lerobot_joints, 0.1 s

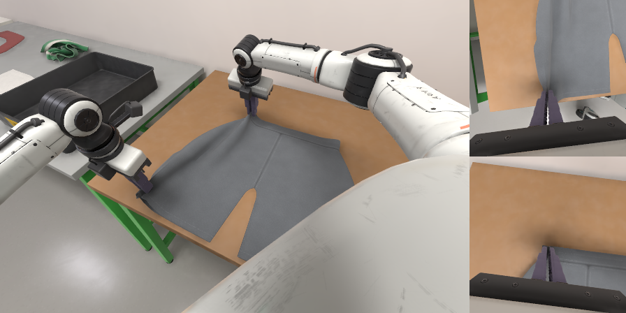R joints 76 45 -82 59 64 -76 79, 618 -469 847, 19 -27 -94, -88 -47 -4, 6. L joints 71 7 -73 76 67 -89 2, 512 -39 871, 8 -15 -99, -88 -47 0, 5. Torso joints 362. Base. Head -36 49. Camera 134 -45 1328, 54 -38 -75, -58 -81 0
{"right_j1.pos": 75.5, "right_j2.pos": 45.2, "right_j3.pos": -81.9, "right_j4.pos": 58.6, "right_j5.pos": 63.9, "right_j6.pos": -76.3, "right_j7.pos": 78.9, "right_grip.pos": 5, "left_j1.pos": 70.7, "left_j2.pos": 6.8, "left_j3.pos": -73.2, "left_j4.pos": 75.7, "left_j5.pos": 67.0, "left_j6.pos": -88.7, "left_j7.pos": 2.5, "left_grip.pos": 4, "t1.pos": 361.9, "forward.pos": 0.0, "left.pos": 0.0, "turn_left.pos": 0.0, "pan.pos": -35.6, "tilt.pos": 48.7}

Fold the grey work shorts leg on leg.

{"right_j1.pos": 75.7, "right_j2.pos": 48.6, "right_j3.pos": -81.4, "right_j4.pos": 64.2, "right_j5.pos": 63.1, "right_j6.pos": -76.5, "right_j7.pos": 81.4, "right_grip.pos": 5, "left_j1.pos": 72.1, "left_j2.pos": 6.5, "left_j3.pos": -72.2, "left_j4.pos": 78.2, "left_j5.pos": 68.0, "left_j6.pos": -91.5, "left_j7.pos": 4.9, "left_grip.pos": 0, "t1.pos": 362.0, "forward.pos": 0.0, "left.pos": -0.1, "turn_left.pos": 0.0, "pan.pos": -35.5, "tilt.pos": 48.7}
